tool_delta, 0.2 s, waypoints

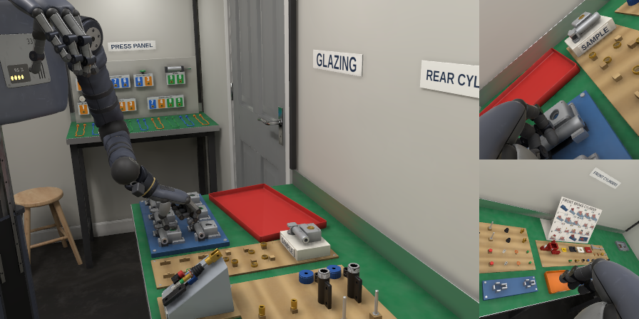R -280 55 759, 0 100 0, 90 0 -44, 96, tips 15 -12 123, 21 106 124, 4 106 125, -13 107 122, -28 104 102. L -172 528 1199, 16 99 4, -95 17 -27, 14, tips 17 -27 105, 18 -68 108, 6 -43 74, -10 -40 66, -22 -39 60. Base. Camera 566, -1 27 96, 100 3 0

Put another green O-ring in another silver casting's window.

R500500500 L500503496494499500504t501504502i500500500m500500500r500500500l500500500 B500500500
